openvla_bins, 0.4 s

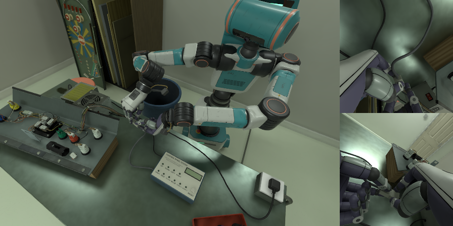R -155 30 669, -13 75 65, -69 40 -60, 0, tips 12 38 121, 16 63 122, 7 32 70, -8 29 64, -17 31 57. L -136 45 661, -95 -22 22, -1 -67 -74, 0, tips 18 -42 120, 16 -62 122, 7 -33 70, -8 -29 64, -17 -31 57. Camera 601, 6 -66 -75

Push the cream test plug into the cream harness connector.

124 126 131 128 128 128 1 128 128 128 128 128 128 128 128 128 128 128 128 128 128 128 133 131 125 128 128 128 1 128 128 128 128 128 128 128 128 128 128 128 128 128 128 128
